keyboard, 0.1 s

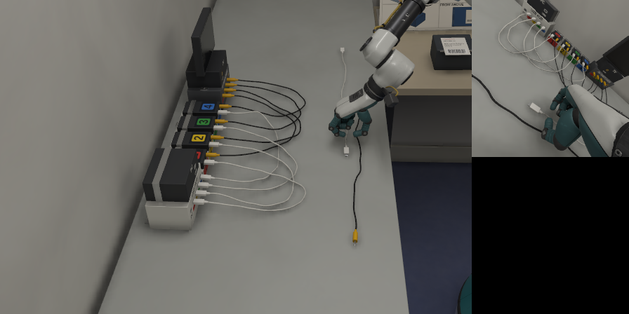R 224 938 1254, -1 100 -1, -99 -1 10, 8, tips 18 31 106, 18 63 108, 7 44 74, -10 40 66, -21 39 60. Base. Camera 1815, -5 62 79, 100 8 0

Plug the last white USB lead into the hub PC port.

> a4 f3 w2 B 1 -1 0.1
